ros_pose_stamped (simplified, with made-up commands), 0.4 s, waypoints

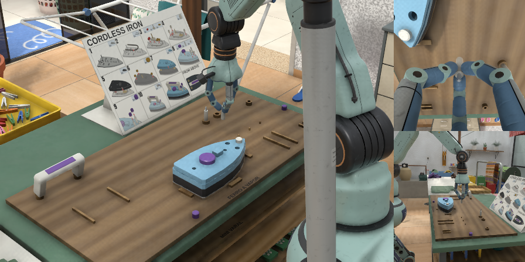R 441 -162 134, 1 -1 -100, 85 -52 1, 7, tips 0 -11 146, 10 6 146, -10 6 146. Base. Camera -476 990 912, 57 -65 -50, -75 -66 0
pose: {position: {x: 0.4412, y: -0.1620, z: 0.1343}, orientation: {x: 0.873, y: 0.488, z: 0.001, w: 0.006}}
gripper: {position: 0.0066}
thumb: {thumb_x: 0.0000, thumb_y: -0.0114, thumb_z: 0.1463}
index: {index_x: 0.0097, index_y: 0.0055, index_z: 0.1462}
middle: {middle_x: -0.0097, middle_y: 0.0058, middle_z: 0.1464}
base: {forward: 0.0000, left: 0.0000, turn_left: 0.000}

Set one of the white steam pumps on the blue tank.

pose: {position: {x: 0.3793, y: -0.1018, z: 0.1257}, orientation: {x: 0.873, y: 0.488, z: -0.001, w: 0.001}}
gripper: {position: 0.0000}
thumb: {thumb_x: 0.0000, thumb_y: -0.0012, thumb_z: 0.1411}
index: {index_x: -0.0025, index_y: -0.0018, index_z: 0.1390}
middle: {middle_x: 0.0036, middle_y: -0.0019, middle_z: 0.1381}
